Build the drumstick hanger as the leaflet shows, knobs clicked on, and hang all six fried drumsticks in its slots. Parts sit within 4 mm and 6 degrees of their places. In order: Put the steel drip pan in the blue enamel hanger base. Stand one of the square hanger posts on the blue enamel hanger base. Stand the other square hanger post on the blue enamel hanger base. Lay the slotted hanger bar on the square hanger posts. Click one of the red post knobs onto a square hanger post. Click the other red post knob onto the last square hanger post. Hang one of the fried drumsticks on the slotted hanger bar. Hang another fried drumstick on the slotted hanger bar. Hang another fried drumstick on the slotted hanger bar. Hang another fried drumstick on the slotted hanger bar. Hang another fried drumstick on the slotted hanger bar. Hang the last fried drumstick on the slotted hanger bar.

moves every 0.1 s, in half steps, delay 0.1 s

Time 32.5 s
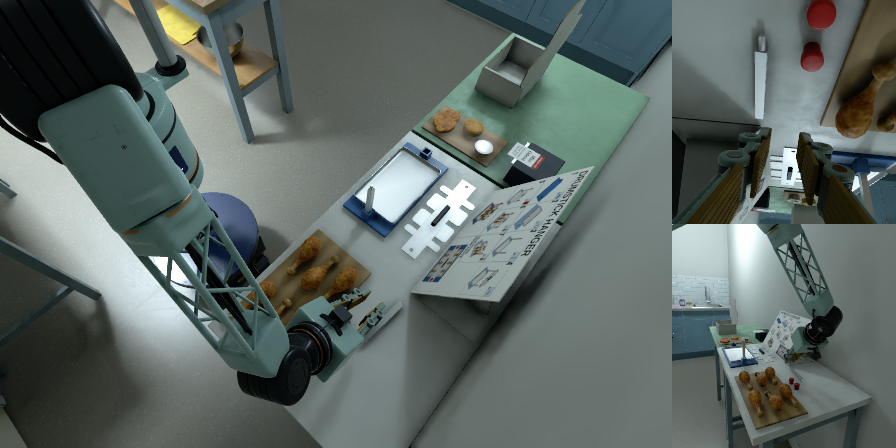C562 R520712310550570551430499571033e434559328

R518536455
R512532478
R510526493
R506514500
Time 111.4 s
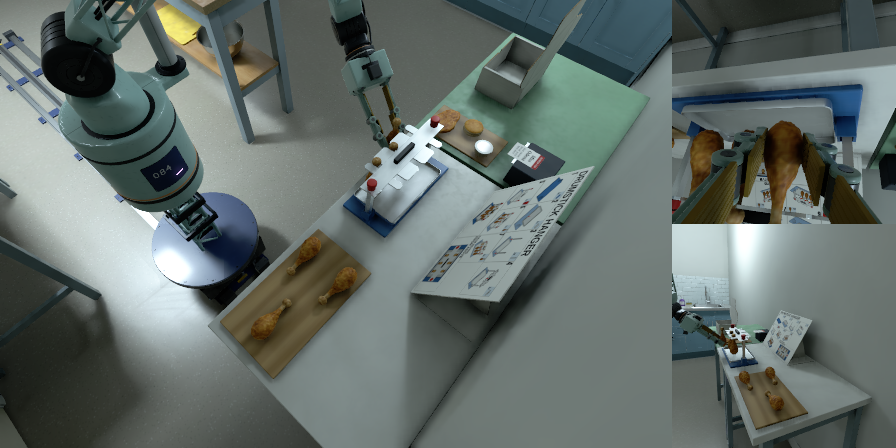C562 R542715438538557427589499546042e478554488

hold
R506500492
R515502485
R520504482
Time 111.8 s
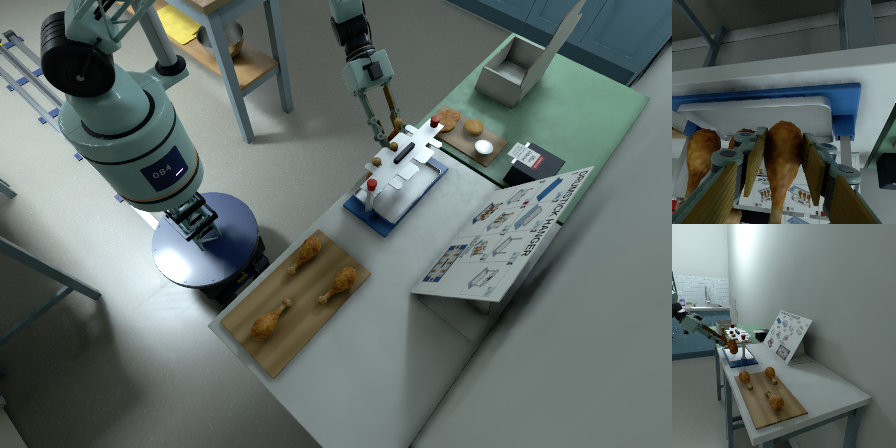C562 R543715437539557428588499547042e478554487

R521502479
R521502479
R520502482
R516506485
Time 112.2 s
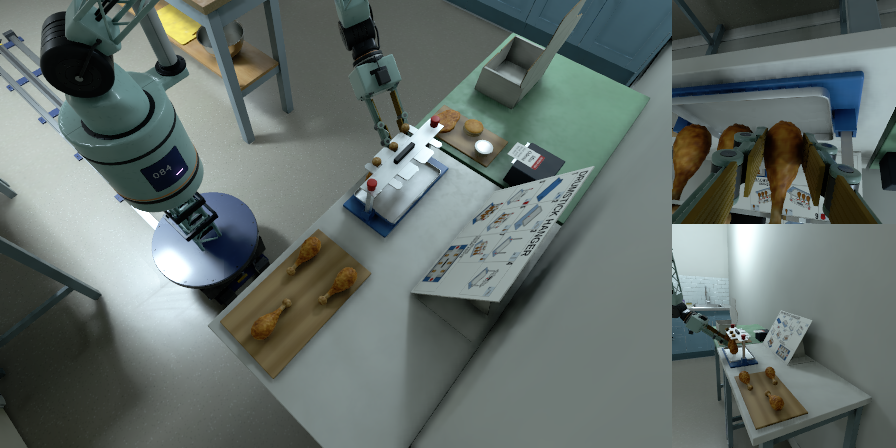C562 R548716433538557427589500546042e480555483

R511508488
R505506494
hold
hold
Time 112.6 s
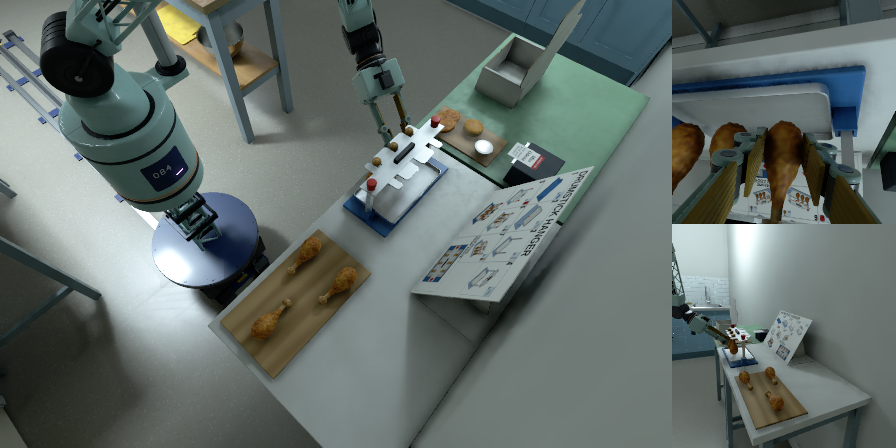C562 R550717431539557427589499546042e482557481

hold
R500500500500500500514
hold
hold
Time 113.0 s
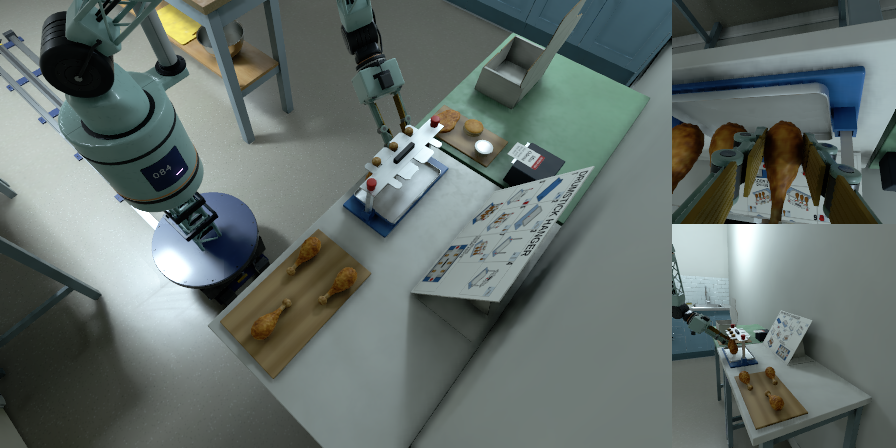C562 R550717431539557428588499547048e482557481

hold
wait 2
R493494510
R482484524
R464470533499496502500
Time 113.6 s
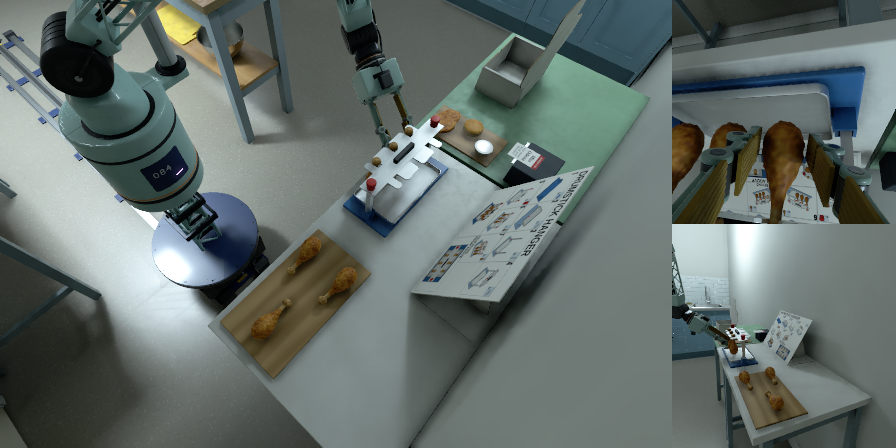C562 R549717432539557428588499547056e481556482

R451460533496492507500
R445458518492486517500
R444462502490480524500
R442464486487482529500
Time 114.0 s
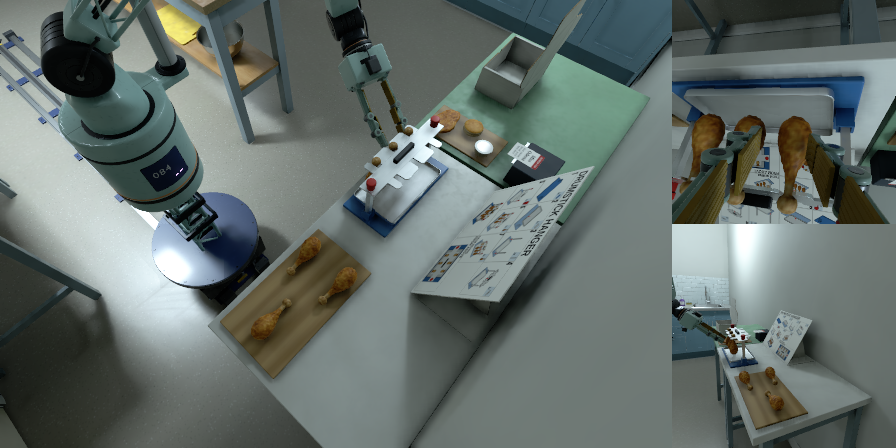C562 R540709438541557429585505553056e474548486

R437464477485486534500
R438468466483490536500
R442470456485492535503
R446478449485492535500
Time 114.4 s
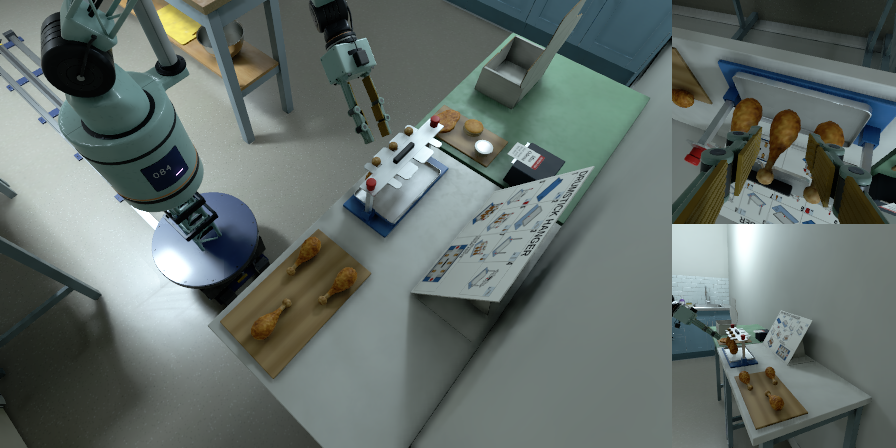C562 R527701433538558428573529562056e467538483

R447482445485492535500
R449490440487492535500
R453492437488492537500
R456496434488492537500
